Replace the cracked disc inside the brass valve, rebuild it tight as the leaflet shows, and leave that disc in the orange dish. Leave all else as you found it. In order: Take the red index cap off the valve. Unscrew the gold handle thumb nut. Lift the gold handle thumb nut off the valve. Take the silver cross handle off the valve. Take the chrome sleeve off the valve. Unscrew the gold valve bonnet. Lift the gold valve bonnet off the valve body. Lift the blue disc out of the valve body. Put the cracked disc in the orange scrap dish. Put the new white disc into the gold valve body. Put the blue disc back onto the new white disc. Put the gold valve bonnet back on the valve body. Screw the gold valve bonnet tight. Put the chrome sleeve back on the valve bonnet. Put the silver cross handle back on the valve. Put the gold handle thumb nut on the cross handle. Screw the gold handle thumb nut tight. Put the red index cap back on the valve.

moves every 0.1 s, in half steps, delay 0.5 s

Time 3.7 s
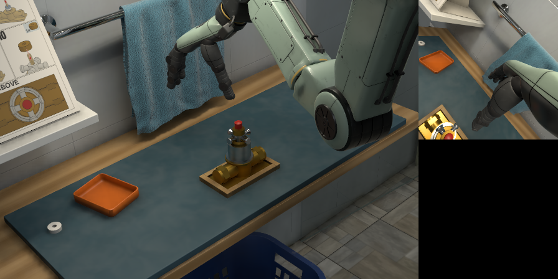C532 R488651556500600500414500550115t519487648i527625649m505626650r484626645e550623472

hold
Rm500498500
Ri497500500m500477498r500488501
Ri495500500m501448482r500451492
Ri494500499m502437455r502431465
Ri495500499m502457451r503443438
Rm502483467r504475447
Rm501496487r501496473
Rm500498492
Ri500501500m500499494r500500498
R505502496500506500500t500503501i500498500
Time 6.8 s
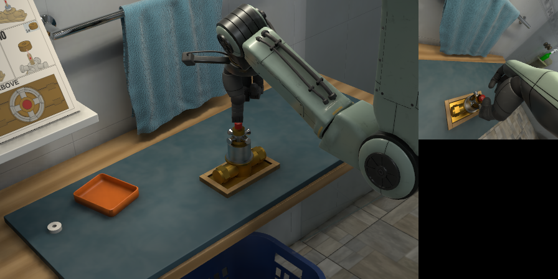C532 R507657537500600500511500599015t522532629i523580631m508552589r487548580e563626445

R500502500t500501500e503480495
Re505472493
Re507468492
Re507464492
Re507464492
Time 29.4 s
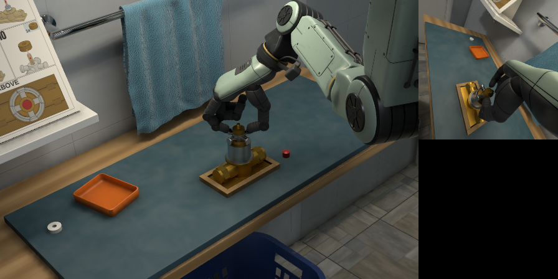C532 R507669537501600499402501519020t522529629i523583630m508553589r487548579e559612456

R502498499503550500500
R502498499502548499500
R502500499502546499500
R500500500502546499500
R500500500500548500500
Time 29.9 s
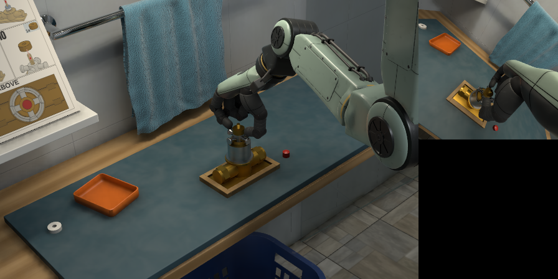C532 R507669537500600499430501571019t522530629i523583630m508553590r487548579e563612441

R499500498500548500500
R499500498500550500500
R499500498500552500500
R499500498500556500500
R500500497499560498500
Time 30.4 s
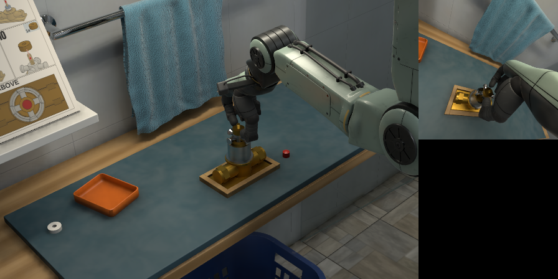C532 R508669537500600500469500595019t522530629i523583630m508553590r487548579e567611437

R499500498499564498500
R499502498499570498500
R499500498499574498500t500504500i500496500
R498500497499574498500t500505500
R499500498497560500500i500495500
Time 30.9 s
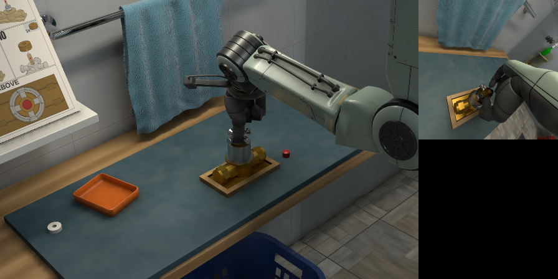C532 R508669536499600500520500598019t522530629i523583630m508553590r487548579e566612442

R499500498497540500500i500495500
R499500498497522500500t500499500i500495500
Rt501496500i501495500
R500500500499502498500t501500499i501498499
Rt501506498i501495497m500500497r500501497
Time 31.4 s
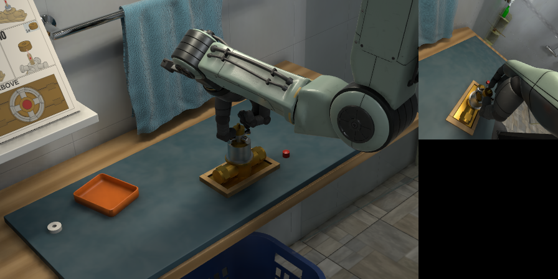C532 R508669536499600501577500564014t522533629i523580630m508553590r487548579e553612454

Rt501511497i501492496m500499496r500500496
Ri501491496m500500496
R500500500500486500500t501510497i502489496m500500496r500500497
R501500502500468500500m500500496r500500497
R501500502500450500500t501508497i502491496m500500496r500500497
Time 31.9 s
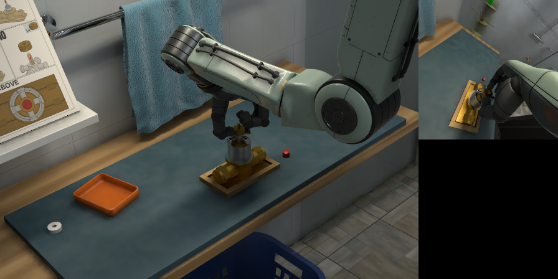C532 R508669536500600500585500552012t523533628i524575630m508553590r487548579e548611459

R501502502500434500500t500509496i502490495m500500496r500501497
R500502503500428500500i502489495m500500496r500501497
R500502503500428500500m500500496r500501497
R500500503501430502500m500501497r500501497
R498500501501436502500
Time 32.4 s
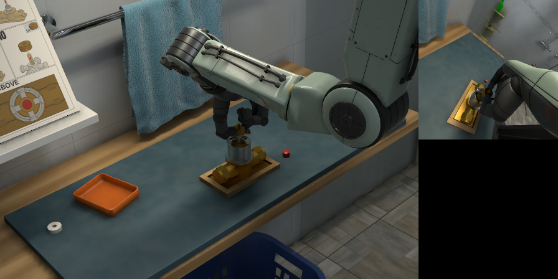C532 R508669536500600500575500566008t523536628i524575631m508552583r487549573e551611456

R498502501501442502500
R498502501501446502500m500501499r499501499
R498502501501450502500
R498502501500452500500
R498502501500452500500
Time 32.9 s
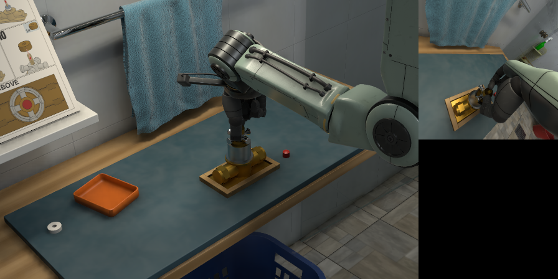C532 R508669537500600499518500598009t523536628i524575631m508553577r487550569e564612444

R498502501500452500500
R500502500500452500500
R499502498500452500500
R497502500500452500500
R497502500500450500500
